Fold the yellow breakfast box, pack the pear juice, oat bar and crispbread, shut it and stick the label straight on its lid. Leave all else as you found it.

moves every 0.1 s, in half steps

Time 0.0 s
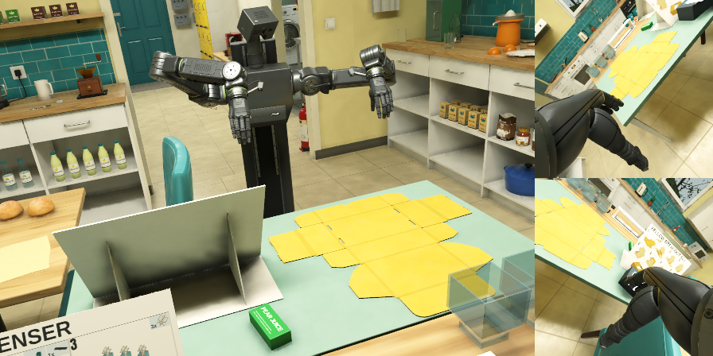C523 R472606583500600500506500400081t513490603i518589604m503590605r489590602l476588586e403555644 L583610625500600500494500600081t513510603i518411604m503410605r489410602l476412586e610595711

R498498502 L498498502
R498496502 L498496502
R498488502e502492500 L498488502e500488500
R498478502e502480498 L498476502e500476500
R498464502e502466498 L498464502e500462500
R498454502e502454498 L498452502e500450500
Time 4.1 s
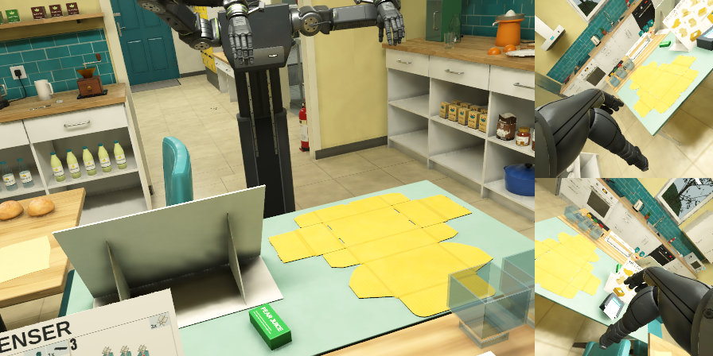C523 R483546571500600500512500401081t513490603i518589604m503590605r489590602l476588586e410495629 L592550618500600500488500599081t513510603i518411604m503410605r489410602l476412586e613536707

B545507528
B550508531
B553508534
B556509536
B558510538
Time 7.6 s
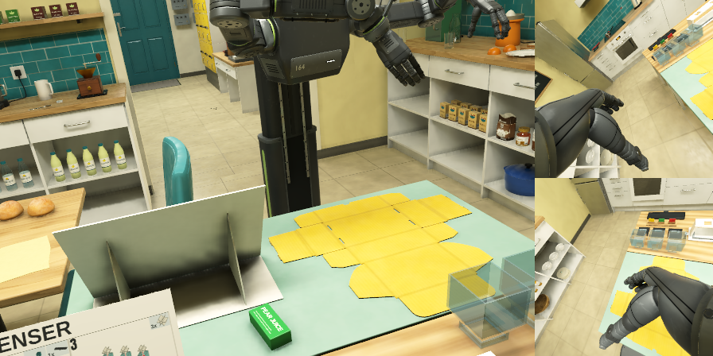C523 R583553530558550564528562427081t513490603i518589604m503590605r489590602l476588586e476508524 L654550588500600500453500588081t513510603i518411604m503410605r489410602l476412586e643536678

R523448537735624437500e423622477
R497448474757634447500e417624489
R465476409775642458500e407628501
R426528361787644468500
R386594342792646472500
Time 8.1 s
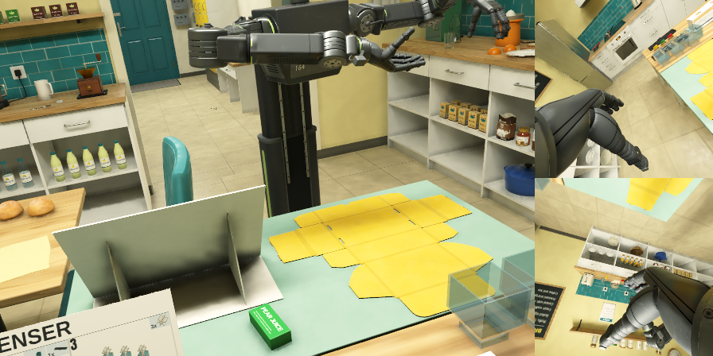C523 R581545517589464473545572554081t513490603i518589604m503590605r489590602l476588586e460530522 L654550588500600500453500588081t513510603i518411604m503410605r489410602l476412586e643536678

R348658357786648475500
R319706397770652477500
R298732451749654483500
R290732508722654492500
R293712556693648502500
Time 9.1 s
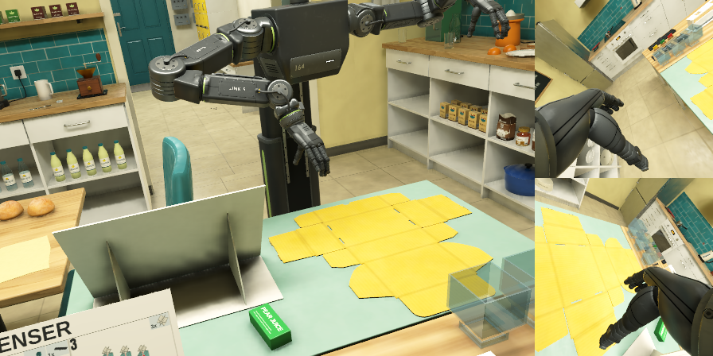C523 R514612521489599506571512431081t513490603i518589604m503590605r489590602l476588586e429548540 L654550588500600500453500588081t513510603i518411604m503410605r489410602l476412586e643536678

R458520538
R481508518
R491502508505504503500
R496500503
hold
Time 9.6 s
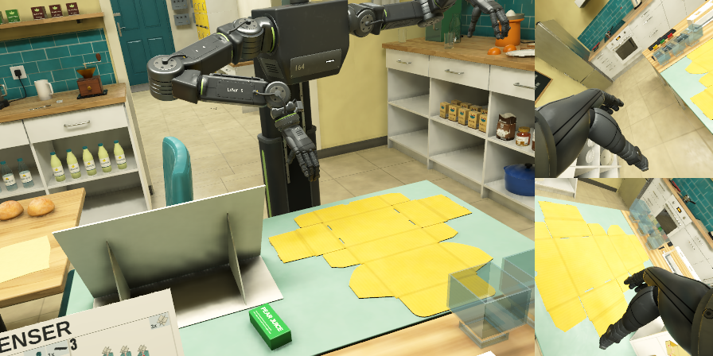C523 R511614524487598516564521426081t513490603i518589604m503590605r489590602l476588586e428548542 L654550588500600500453500588081t513510603i518411604m503410605r489410602l476412586e643536678

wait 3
R498498502
hold
hold
L498500502
L498504502
L500512500499498504500
L502524498499498506500
L501538494498496511500e499522496
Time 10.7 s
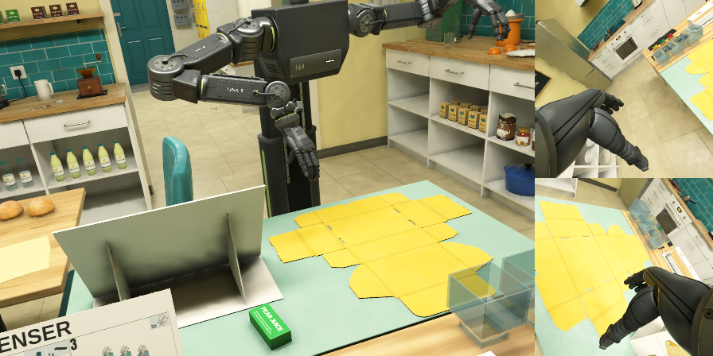C523 R511614524487598516564521426081t513490603i518589604m503590605r489590602l476588586e428548542 L654552588498600500452499588081t513510603i518411604m503410605r489410602l476412586e643537678

L500552490498496513500e501536492
L495564485497496515500e500546490
L487576476497498519500e501554484
L476586466498502521500e502558475
L463594452498504521500e502564467
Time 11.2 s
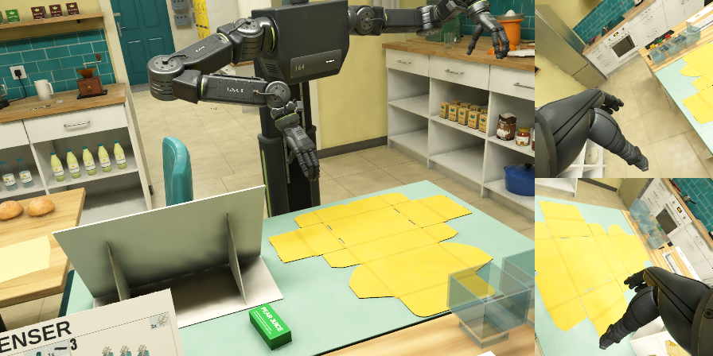C523 R511614524487598516564521426081t513490603i518589604m503590605r489590602l476588586e428548542 L653565584487599498451495587081t513510603i518411604m503410605r489410602l476412586e643545676

L446600439498508521500
L428600426498514521500e503568440
L409598415498520521500e505562426
L392594408499524518500e505556416
L375588405499528514500e503548406
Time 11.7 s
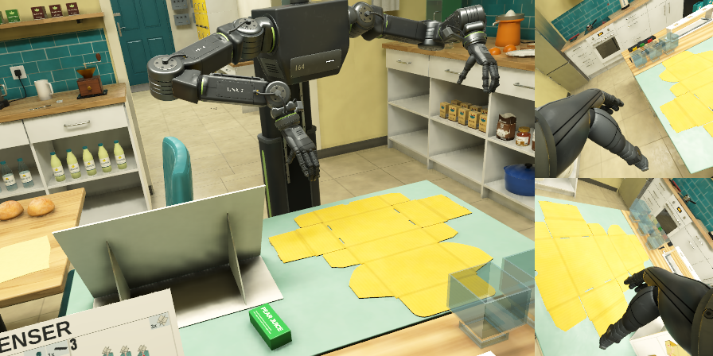C523 R511614524486598516564521426081t513490603i518589604m503590605r489590602l476588586e428548542 L639584570473596500460489591081t513510603i518411604m503410605r489410602l476412586e643558664

L363580407499534508500e504534398
L356572412501538504500e503520392
L354564423504540497500e504504386
L360560434504540491500e502492386
L371556450503540485500e498480391
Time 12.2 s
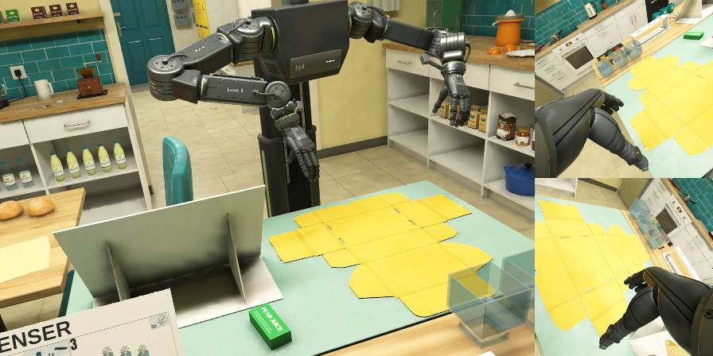C523 R511614524486598516564521426081t513490603i518589604m503590605r489590602l476588586e428548542 L612599553472596509484486598081t513510603i518411604m503410605r489410602l476412586e644562643

L388552463505540481500e498468397
L406548476504538479500e495462405
L426544487506534477500e495458418
L446540494504530477500e490458425
L463536499504524479500e493458440
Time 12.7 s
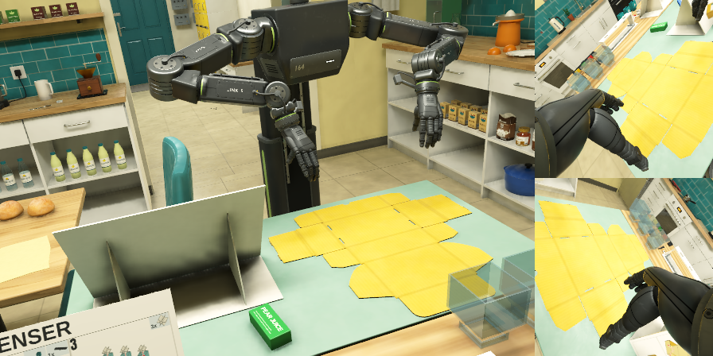C523 R510614524487598516564521426081t513490603i518589604m503590605r489590602l476588586e428548542 L594609547490598518506483598081t513510603i518411604m503410605r489410602l476412586e643555625

L476530502505520481500e493462450
L487522504503516483500e493468461
L495516505502512487500e495474472
L497508505501508492500
hold
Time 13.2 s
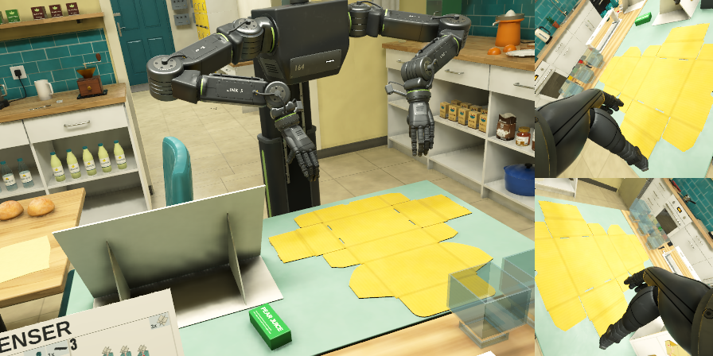C523 R510614524487598516564521426081t513490603i518589604m503590605r489590602l476588586e428548542 L592614548502598520515480597081t513510603i518411604m503410605r489410602l476412586e642549618

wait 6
L501498504
hold
hold
hold
R499530470t500504501i500496501m500495500r500496500l500497502 L518530474t500496501i500504501m500504500r500505500l500503502
R498562435t500510501i500490501m500490500r500490500l500493504 L535562447t500490501i500510501m500510500r500510500l500507504
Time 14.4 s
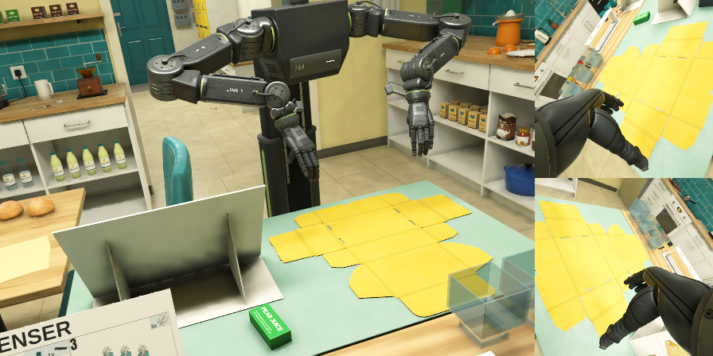C523 R510615523487598516564521426081t513490604i518588605m503589605r490589602l476587586e428548542 L592614547503598520516480597081t513510604i518412605m503411605r489411602l476413586e642549617

R497588407t500511501i500487501m500488500r500488500l500491504 L551590424t500489501i500513501m500512500r500512500l500509504
R498600397t500513500i500488500m500488500r500488500l501490504 L558600414t500487500i500512500m500512500r500512500l501510504
R497602395t500512500i500489500m500488500r500488500l501491503 L559602412500498498500t500489500i500510500m500512500r500512500l501509503
R497602395498500500500t500512500i500495500m500497500r500494500 L560602414t500494500i500502500m500502500r500506500
R497602395t500502500i500499500m500499500r500499500l500496501 L560602414t501478497i500511499m500507499r500504500l500505501
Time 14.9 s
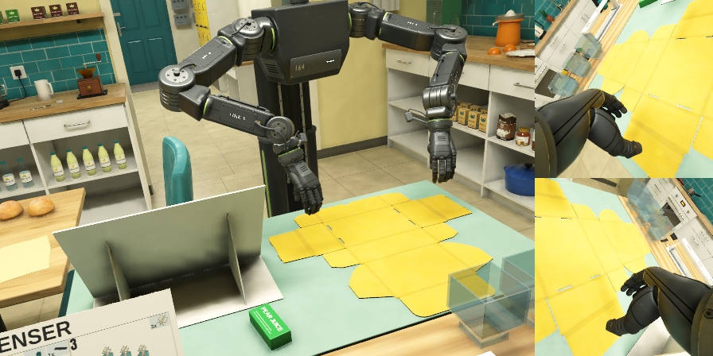C523 R510633504486598517564522427049t513509605i518570606m503571605r490571602l477574592e436555537 L603633531503598522515478596051t513493605i518429606m503428605r490429602l477426592e635558608

R498596401t500503500i500499500m500499500r500498500l500497500 L558598418t500498500i500502500m500503500
R497570427t501518497i500489499m500493499 L542572442t501484498i500509499m500507499
Rt499500500i500498500m500498500r500498500 L525540467t499508501i500497500m500500501r500501500
R499514486t500496500m500499500r500499500 Lm500499500
R500502498
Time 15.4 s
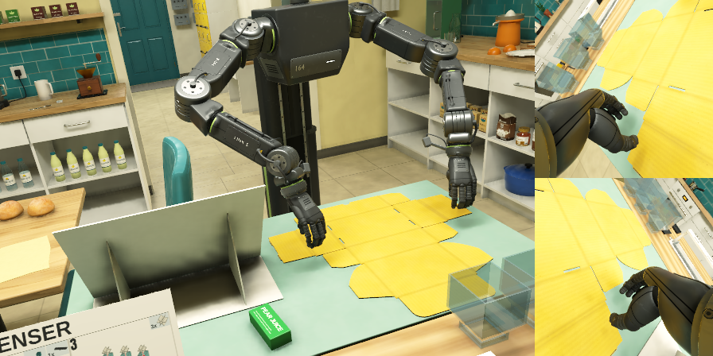C523 R510646490486598516564521427041t512514604i518567605m503569605r490570602l477571592e444562534 L610646520503598522515478596041t513486605i518433605m503432605r490431602l477429592e625565599

hold
hold
hold
L500500502
hold
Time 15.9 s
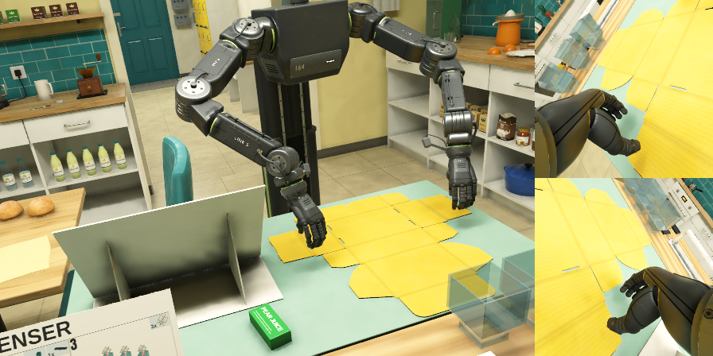C523 R510646490486598516564521426046t513510604i518568606m503569605r490569602l477571592e444562534 L610646520504598521515479597046t512490605i518431605m503431605r490431602l477429592e624565599

R503498504
hold
hold
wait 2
R497528507 L495530505e482514489
R496558509 L493558507500502502500e467530486
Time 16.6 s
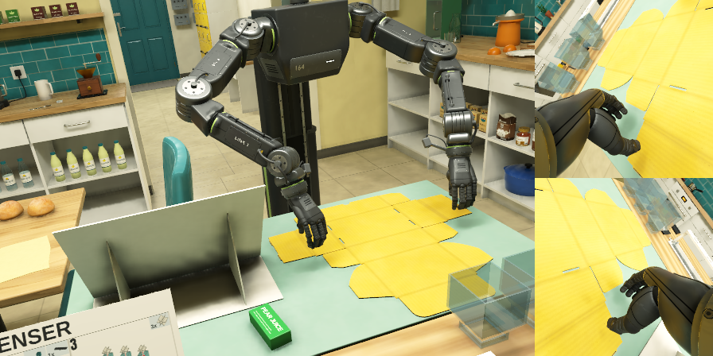C523 R510647490486598516564521426046t513510604i518568606m503569605r490569602l477571592e445562534 L610647520504598521515479597046t512490605i518431605m503431605r490431602l477429592e624566599

R496570511500502500500 L491572508
R498562511 L491560506
R505538515 L486538511
R509518525 L481518518
R504504542 L480506536
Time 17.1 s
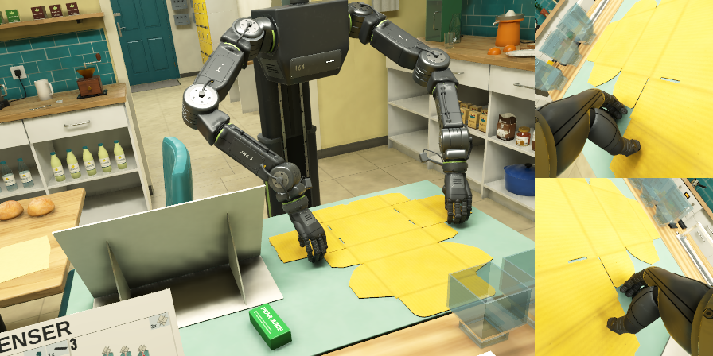C523 R510658492487598516564521426046t513510604i517568605m503569605r490569602l477571592e448568535 L608658521503598521516479596046t512490605i517431605m503431605r490431602l477429592e619571598

R497500560 L482502556
R491500573 L485502572500500500500
R492500579 L488502579
R494500580 L491502583i501502501e546490553
R497500582 L495502584
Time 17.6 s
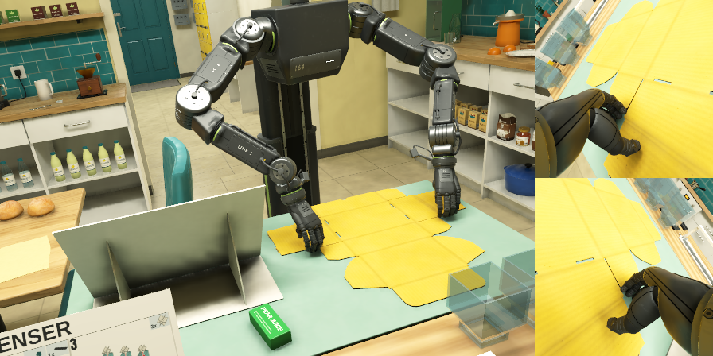C523 R509658505487598515564520426047t513510604i517569605m503569605r490569602l477571592e442568539 L605658532503598520515480597047t512490605i517429605m503431605r490431602l477429592e628570606

R502500581 L501502583
R509500582i501499500 L507502584i500503500
R515500581 L515502583i500504500
R521502580 L521504582
R526502577 L528502578
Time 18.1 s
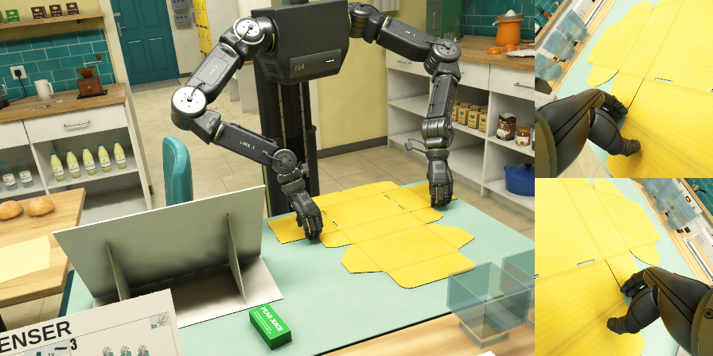C523 R511657520487598515564520426046t513510604i518569605m503569605r490569602l477571592e438570543 L607658548503598520516480597046t512490605i518431606m503431605r490431602l477429592e635568618

R534502573e515522503 L536502575i500503499
R543502567 L545502567
R552502562 L551502560
R561502554 L558500550i499500500
R561502546i501502500 L561500544i499499501e520474531
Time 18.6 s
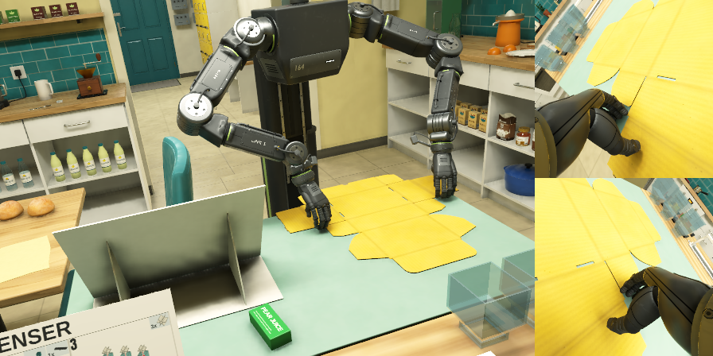C523 R519658532487598515564520425045t513510604i517567605m503569605r490569602l477571592e442575543 L615658560503598520516480597045t512490605i518434605m504431605r490431602l477429592e640566629

R546502532 L548500530i500498501m500500501
R528502519i501503500 Li500498500
L512500508
Ri501504500
Li500499500
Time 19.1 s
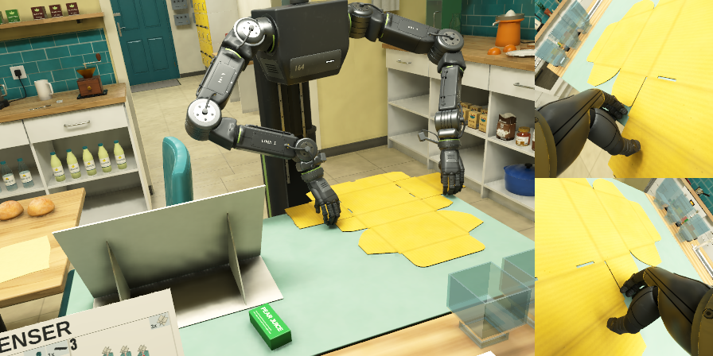C523 R525658536487598516564520426046t513510604i518567605m503569605r490569602l477571592e446579543 L621658564503598520516480597046t512490605i518432605m504431605r490431602l477429592e642563632

hold
R500498500t500503500i500502501m500497500r500497500l500498500 L500498502m499500500
R494480489t500509500i500501501m500492500r500492500l500492500 L496478499
R487460476502500498500t500512500m500488500r500488500l500489500 L490456500500500498500t501503500i500497500m499497500r500497500l500497500
R489450459510502488500t500511500m500488500r500488500l500489500 L470448516498506490500t501508500i500491500m500491500r500492500l500492498
R492452447518506476500t500510500m500489500r500489500l500490500 L447452542496514480500t500514500i500487500m501486500r500487500l500489496
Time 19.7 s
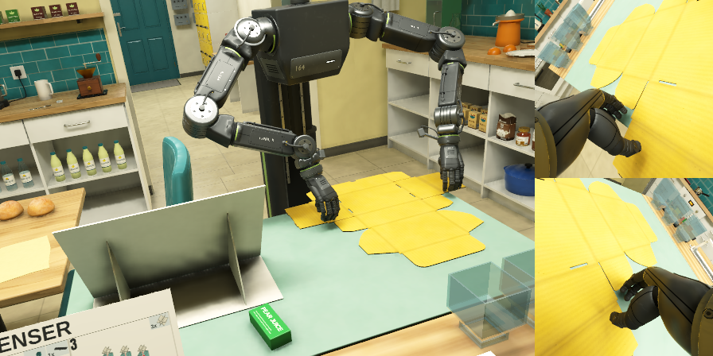C523 R524653533488598517564521426030t513521604i518568606m503558605r490558602l477560592e444576542 L620653564504598520516479597052t513493605i518428605m503428605r490428602l477425592e644561634

R497462438530510462500t501509498i500492499m500498499r500499500l500499500 L416464574492524469500t500514500i500488500m501487500r500488500
R501470429536516453500t500499500i500498500m500499500r500498500l500499500 L394472598489532459500i500492500r500491500l500494497
R503478426541518444500t500502500i500494500m500498500r500498500l500498500e485458484 L378480612485538452500l499494497e488536545
R506484422542522442500t499500501i500491500l500496500e499466482 L368484615483540448500e479550530
R509492415538526442500i500487500e510492490 L364488612483542448500e467568510
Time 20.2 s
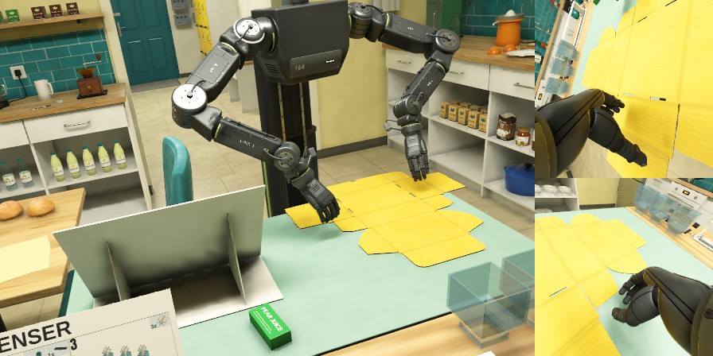C523 R525648522518590540564520426018t513526604i518561606m503552605r490552602l477554592e439567540 L602648581534594510530479593079t513506604i518415605m504415605r490414602l477419589e643565643

R512498408535530445500t501513496i500493498m500496499e519532507 L363494606481544451500e453586496
R518506407531532448500t504530486i499487495m500492497e529566523 L365502594481544453500e438602497
R521512413530532450500t500501500i500498500m500501500e541586533 L369514583480544457500e413622538
R526520418530534450500t500503499i500494499m500499499e562596538 L369528573480544459500e390630577
R527528422530536450500t499484506i500502502m500505502e583596534 L370542568482544458500e376620591
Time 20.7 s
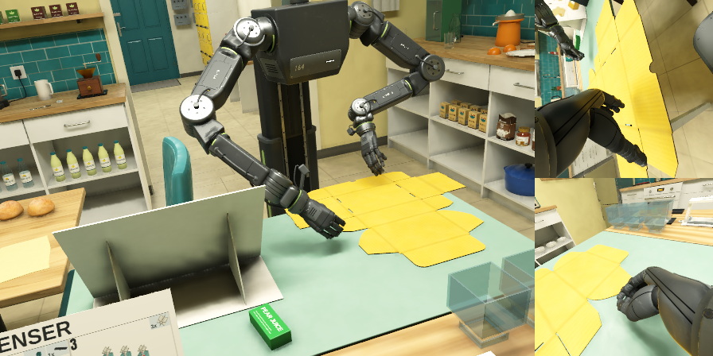C523 R530648506552569551556518419000t514540600i517551604m503548604r490552602l477553592e446578543 L579648597558580487548479585079t513507604i518415605m504415605r490414602l477418589e630585648

R522524443523530459500t499489503i500501501 L398538555486534468500e399586571
R515518469 L437524534492522479500e436548542
Le473518519
L491504506
L497502505
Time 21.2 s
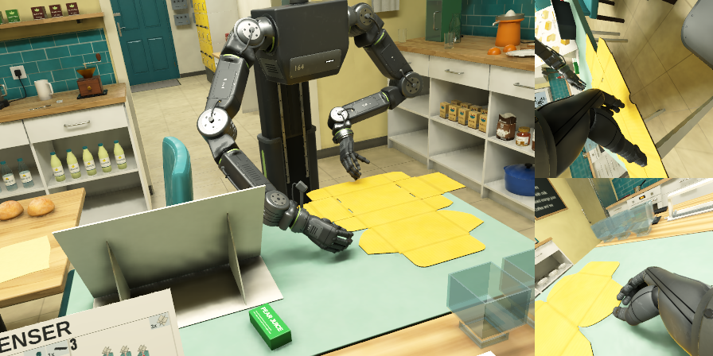C523 R533651496572550549547517413011t512528604i518551605m503551605r490552602l477553592e455587546 L564653604567568470559475577079t513507604i518415605m504415605r490414602l477418589e617596657

R500500502502500500500
hold
R498498502
hold
hold
L500514500498500500500
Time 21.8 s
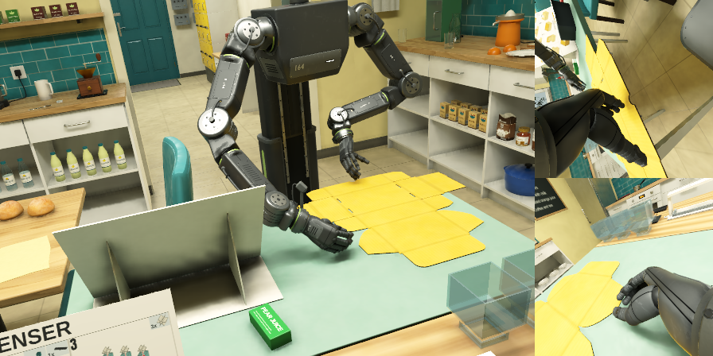C523 R534651496572549549547518414011t512528604i518551605m503551605r490552602l477553592e455587546 L564653604567568470559475577079t513507604i518415605m504415605r490414602l477418589e617596657

L500532500e487508517
L500546500e476512527
L498552500498500500500e471512532
L498542502e476510525
R502498502
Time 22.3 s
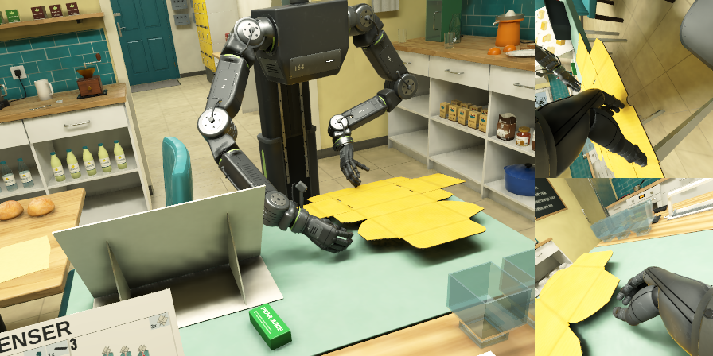C523 R533651496572549549547518414011t512528604i518551605m503551605r490552602l477553592e455587546 L564661604567567470559476577079t513507604i517415605m504415605r490414602l477418589e613598661

R514504501498500500500
R533510500 L500504502
R545512502
R554508505 Li501500500
R557504510
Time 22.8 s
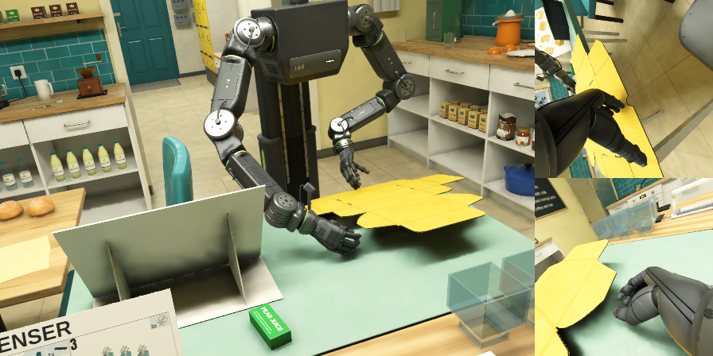C523 R539653496572549549547518414011t512528604i518551605m503551605r490552602l477553592e460589546 L564662604567567469559476577079t513507604i517415605m504415605r490414602l477418589e613598662

R557500514 L500498502
R545498514 L500478502e499496516
L500452502i501500500e498492535
L500442502e497490541
L502446500e498490535
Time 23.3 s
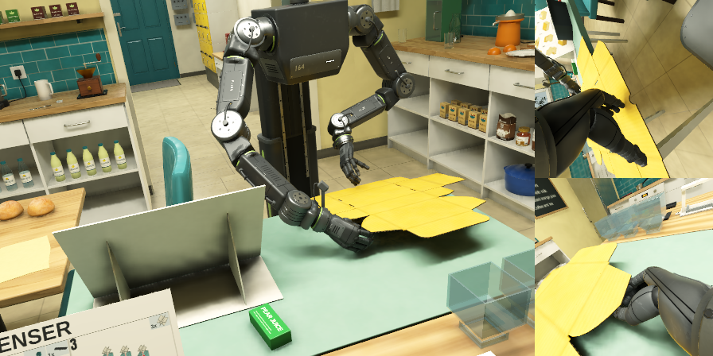C523 R547653498572550549547518414011t512528604i518551605m503551605r490552602l477553592e464590546 L564657604567568470559476577079t513507604i518415605m504415605r490414602l477418589e613597666

L509462492492508501500
L519476480485516505500i499500500
R500498502 L531488468475524509500
L539494456471530509500
Ri500501500 L543496447467534510500
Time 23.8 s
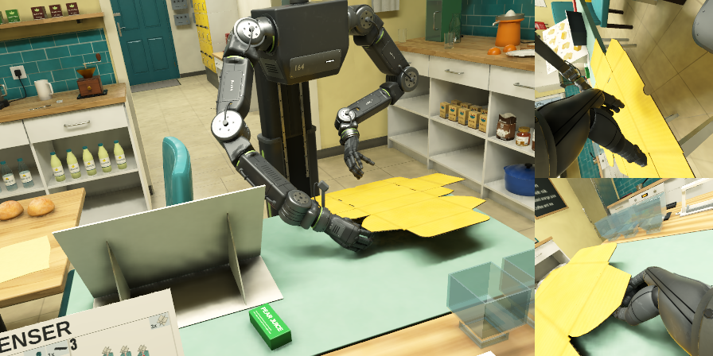C523 R547653498572549549547517413011t512528604i518551605m503551605r490552602l477553592e464589545 L567652600562567459566484574079t513507604i517415605m504415605r490414602l477418589e618592668

L544498439468536512500
L542498429472532511500
L536500418477526508500
L521506403485518505500
Ri500499500 L504512389e493524430
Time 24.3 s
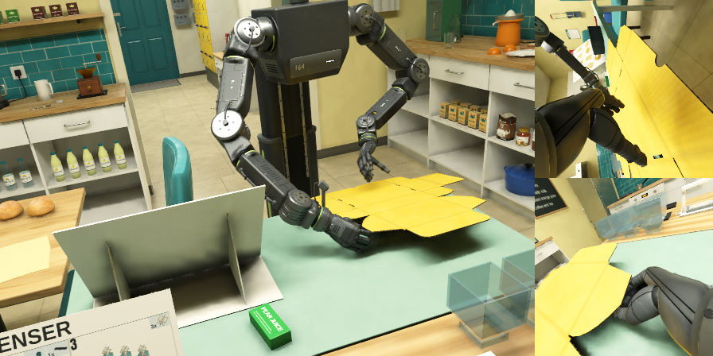C523 R547653498572550549547517413012t512527604i518552605m503551605r490552602l477553592e464589546 L575652584546559434581503559079t513507604i517415605m504415605r490414602l477418589e625587664

L495522405
L491528437498502502500
L495540470
L496548491
L498540500
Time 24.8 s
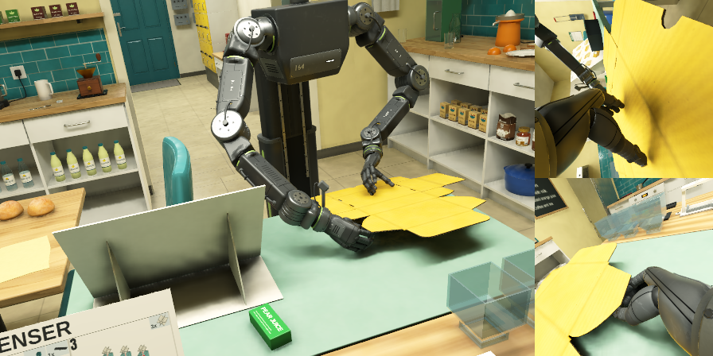C523 R547653498572550549547517413011t512527604i517551605m503551605r490552602l477553592e464589546 L574658571544558432582505557079t513507604i516415605m504415605r490414602l477418589e622592655

L498526502
hold
Lt506499501i505500500
Rt502500501 Li507499500
Rt503500501 Lt509499501
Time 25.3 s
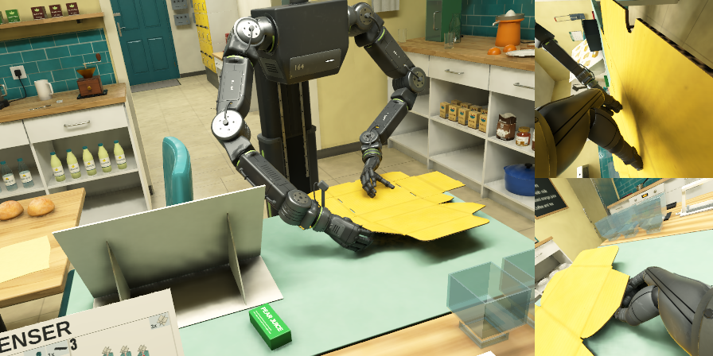C523 R547653498572550549547517413012t511527604i517551605m503551605r490552602l477553592e465589546 L573660571544558431582506557079t507507604i513415605m503415605r490414602l477418589e620593655

R502498502 Lt510499501i508499501
R526498511497494505500t504501500 Lt511498501i509500501
R555498525496488509500 Lt512498501
R573496535490482512500 L502510502t513498501i510499500
R575494541488476514500t503501499 Lt513497502
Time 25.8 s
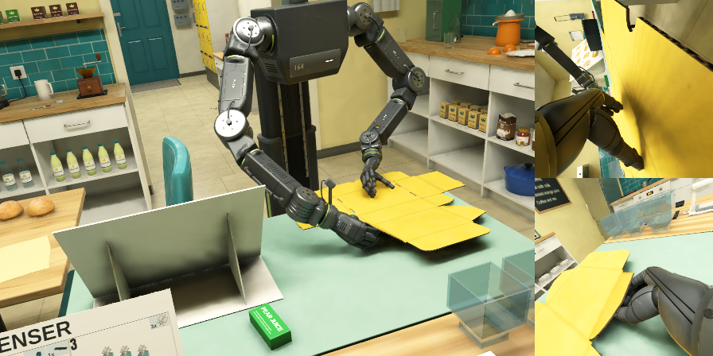C523 R553653501568553551551517415011t513527605i517551605m503551605r490552602l477553592e467589544 L573660571544558431582506557080t508508603i514416606m503415605r490414602l477417588e620593655

R556492543482468515500e525474469 Lt514497502
R534486545479460518500i500501500e512468465 Lt515496502
R518480545475452519500 Lt515495502i510497499
R511472547471446519500i501501500 Lt508493503i506498500m500501500
R509468549472440515500t501498501 Lt504483504i504503501m500504500
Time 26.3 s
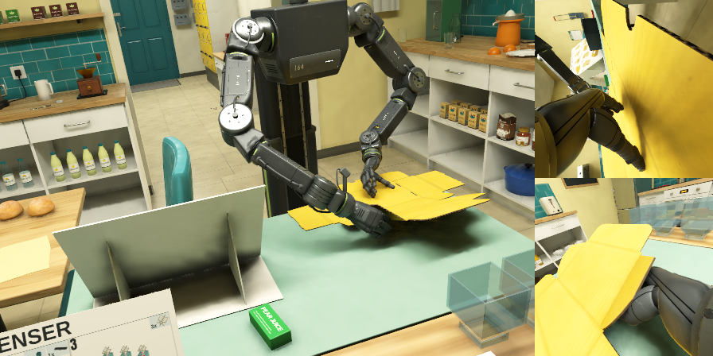C523 R559651509547567557569513429010t514529604i517552605m503551605r490552602l477553592e470583538 L574660570545558432581505558080t509509603i514417606m503415605r490414602l477417588e620594655

R507464548474438511500t500497501 Lt504474504i503509502m500507500
R505464550478434504500t500503499i500497499m500498499 Lt505473503
R505464550481434497500t500510497i500494498m500497499 Lt506482502m500503500
R506464554484432491500t500512496i500494498m500497499 Lt507496501i505505501m501499500
R508464553486432488500m500498499e528490489 Lt507505500i505502500m501497500
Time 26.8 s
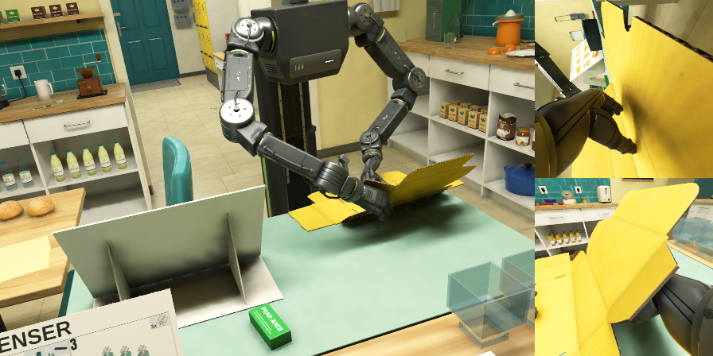C523 R559644518521577560592505462001t513535602i518547604m503549604r490552602l477553592e472580535 L573660571544558431582506557057t505490606i512419606m503421605r490414602l477416588e620594655

R510466557488430488500t501503499r500498500l500499500 Lt507508500i505500500m501496500
R513468559488430488500t501499500i500500501r500494500l500494500 Lt507509500
R511472563484432489500t501498501i500501501m500501501r500501500l500501500 Lt507510500i505499501m500497500
R510478567482436489500t501497502r500502500l500502500 Lt507510500
R507496582470448491500t501497502i500502501m500502501 Li505498500m501498500
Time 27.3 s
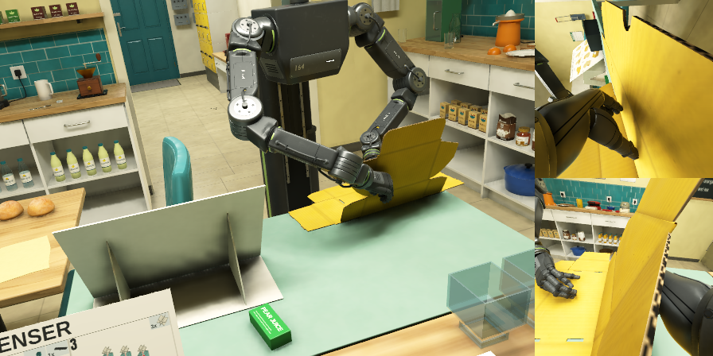C523 R560639529500582557600496506000t512535602i518546604m503549605r490550602l477552592e477578534 L574660571543558431582506557066t505496606i512418606m503417605r490414602l477416588e620594655

R501518595458462493500t500493503i500505502m500502501 Lt508507500m501498500
R491538609446476495500t500494502i500506502e457494500 Lt508507500
R486548614440488497500i500506501
R483550597451494499500t500498500i500510503 Lt507502500i505499500m501500500
R490532569469498496500i501506502 Lt507498501i505501500m501502500
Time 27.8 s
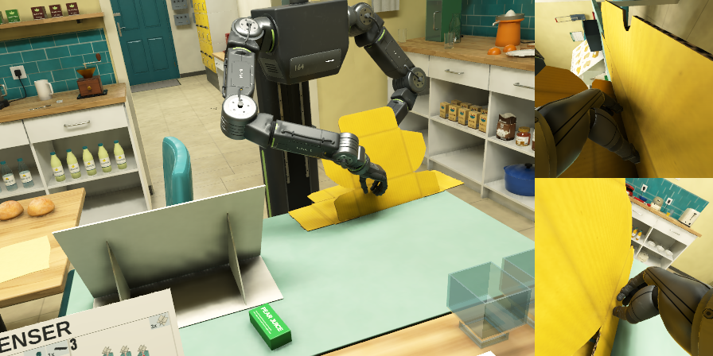C523 R559646546494596526597500525010t512528605i517551605m503551605r490551603l477553592e471577533 L573660571543558431582506557070t505500605i512419606m503416606r490414602l477416588e620594655

R494520544i501505501 Li505500500m501501500
R495516527491500497500t500499500m500501500r500501500 Lt507500501i505499500
R493512518t500494500i501510500m500507500r500506500l500506500 Lt507502501
R490510512t501487500i501517500m500512500r500512500l500509500 Lt507503500i505498500
R489508508t501479499i501525499m500516500r500516500l500513500 Lm500499500
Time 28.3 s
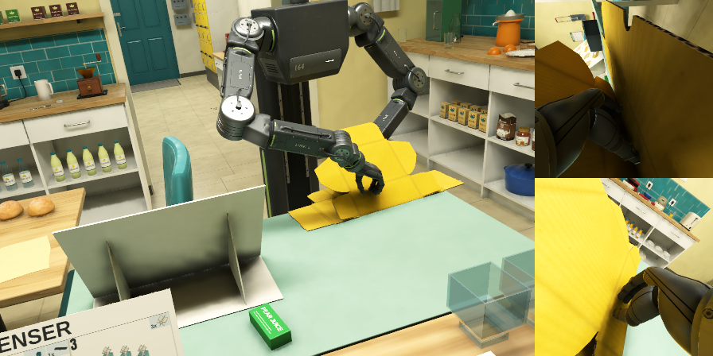C523 R558648551496598518597500525018t511525604i517555604m503557605r490557603l477558592e470578534 L573660571543558431582506557070t505500605i512419606m503416605r490414602l477416588e620594655

R489508506t502477500i501526499r500511500l501511500
R489508504t504479499i501520498r500507499l500508500 Lt507503500
R486508502t506481500i501507499 Lt507504500i505498500
R486508501t508484500i500493502 Lm501500500
R486506501t509487500i499488502 Lt508505500i505498500
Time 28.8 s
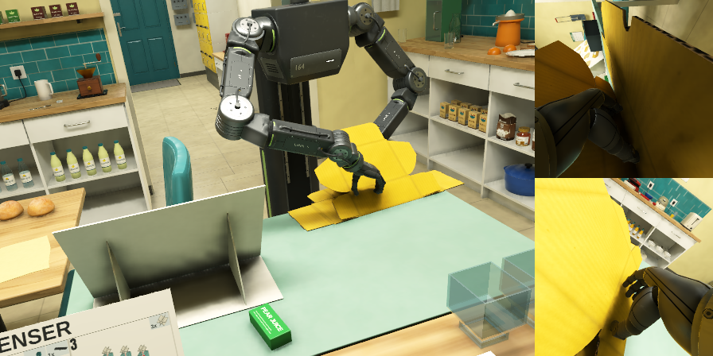C523 R557648552495598517597500525053t507508603i518579604m503568606r489569602l477570592e469577534 L574660571543558431582506557071t505500605i512417606m503415605r490414602l477416588e620594655

R486506501t510489500
R486506501t507506501i500492500m500497499
R484508501t506530497i500485499m500492498
R486508501t507547488i500477497m500488497
R488508502t507545485i500478496
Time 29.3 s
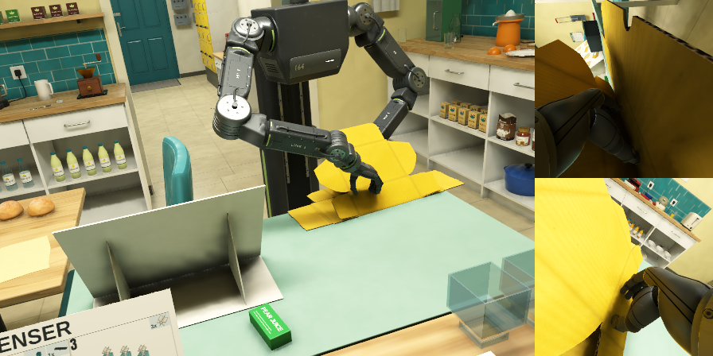C523 R555648551496598518597500525023t512527602i516564605m503561604r489569602l477570592e467577534 L573660571543558431582506556072t505501605i512417606m503415605r490414602l477416588e620593655

R488506500t500487503i501501501m500504502r500496500l500497499
R493494483509500503500t498466509i502513501m500511502r500500501l500501499
R501480459519500503500i502518502m500511502
R508474433531500504500t500482502i502516501r500502500 Lt507504500
R513474416537500503500t501489500i500503500
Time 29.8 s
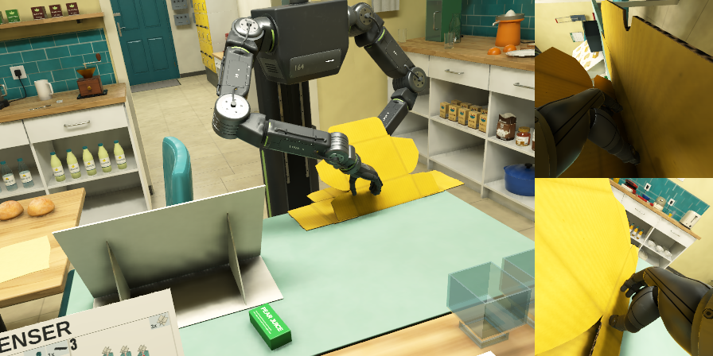C523 R555646547494597525597499525045t512513604i518572606m503568605r489569603l477571591e467576533 L573660571543558431582506556073t505501605i512417606m503415605r490414602l477416588e620594655

R508482409538500507500t500493500i500497500
R502492408534500510500t500496500
R497496429524500510500t500499500
Rt500502500
Rt501503500
